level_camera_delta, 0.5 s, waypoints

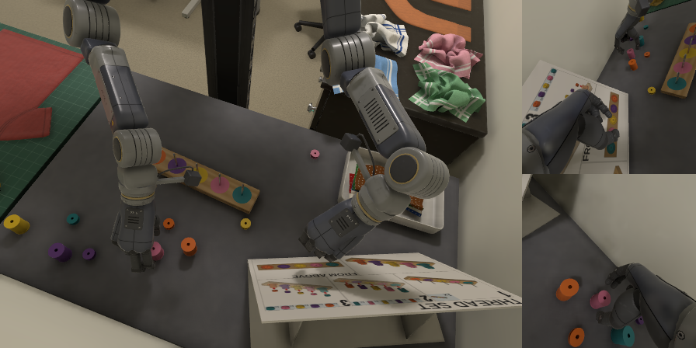R -174 689 196, 0 100 -3, -8 -3 -100, 54, tips 15 12 125, 23 81 125, 6 81 125, -10 40 66, -22 39 60. L 163 593 199, 3 99 10, 84 -8 53, 14, tips 15 -26 125, 15 -67 125, 6 -43 74, -10 -40 66, -21 -39 59. Base. Camera 740, 8 87 49, 100 -9 0

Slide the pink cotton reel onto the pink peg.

R500524500500500499500t500500499i500500500m500500500l500500499 L501499500500501500501t500500500i500500500m500500499r500500500l500500500 B500500500
